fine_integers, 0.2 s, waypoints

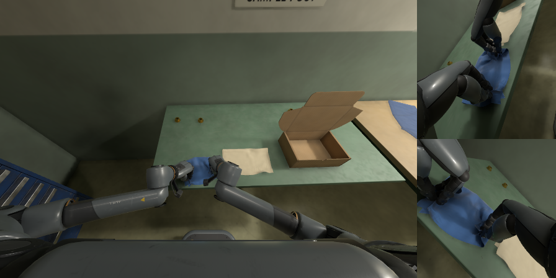R 432 -25 28, 1 2 -100, 96 29 2, 0, tips 15 39 124, 24 50 125, 6 49 125, -13 47 121. L 396 101 29, 0 0 -100, -81 59 0, 0, tips 16 -39 124, 24 -53 126, 6 -51 124, -13 -48 121. Base. Head 0 52. Camera 126 0 683, 61 0 -79, 0 -100 0
43235,-2531,2821,-18732,-25162,-391,0,1541,3929,12411,2369,4957,12463,560,4943,12492,-1259,4734,12081,39589,10126,2907,-14204,28001,55,0,1614,-3885,12398,2397,-5294,12568,560,-5052,12422,-1261,-4755,12078,0,0,0,6,9085

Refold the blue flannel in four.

43443,-2540,4110,-18763,-25205,-281,0,2187,7575,10569,2175,2736,11391,560,3852,11894,-1218,4797,12051,39997,10930,4296,-14204,28002,51,0,2183,-7473,10552,2189,-2795,11332,560,-4052,11921,-1215,-4767,12043,-6,0,-1,12,9087
